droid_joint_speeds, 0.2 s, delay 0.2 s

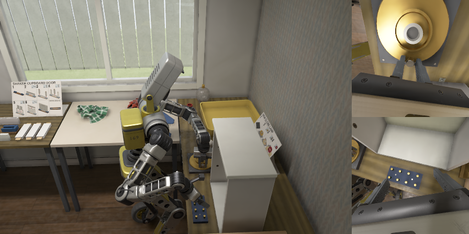R joints -50 23 81 138 -91 92 -31, 187 -437 162, 55 15 -82, 26 -97 0, 110. L joints 63 -5 -86 91 -117 96 163, 316 -112 45, 0 0 -100, 94 -34 0, 26. Torso joints 348. Base. Camera -136 -1310 1231, 20 81 -55, 97 -24 -1

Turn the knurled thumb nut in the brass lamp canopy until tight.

[0.00, 0.00, 0.00, 0.00, 0.00, 0.00, 0.00, 0.00, 0.00, 0.00, 0.00, 0.00, 0.00, 0.00, 0.02, 0.92, 0.000, 0.000, 0.000, 0.00]
